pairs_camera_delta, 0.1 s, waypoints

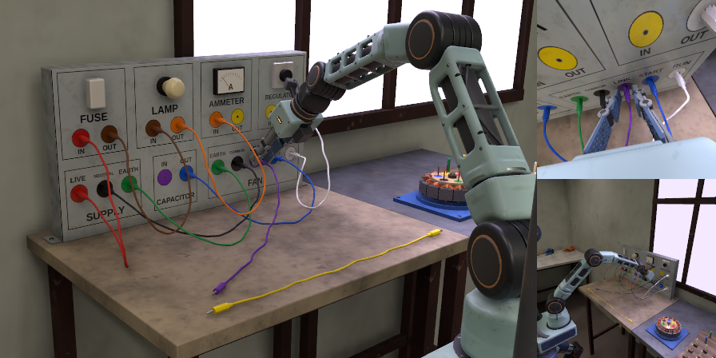R -12 -54 1606, -47 52 71, 77 -15 62, 26. Base. Camera 504, 2 -96 -28

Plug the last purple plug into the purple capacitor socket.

position x=+10 y=-7 z=-12 rotation rx=-0.1 ry=+0.0 rz=+0.0 | base forward=+0 left=+0 turn_left=+0.0
